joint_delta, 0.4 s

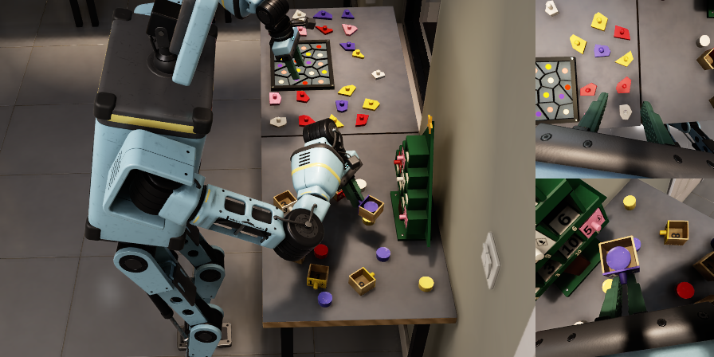R joints 75 8 -81 94 29 -111 112, 486 -44 124, 45 -35 -82, -61 -79 0, 10. L joints 111 96 -104 135 76 -67 26, 347 398 202, 33 -9 -94, -25 -97 0, 51. Torso joints 491. Base. Camera 283 -1342 1639, -1 67 -74, 100 -1 -3

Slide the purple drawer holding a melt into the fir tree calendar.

R550547498578536563371497 L501500501500500499500500
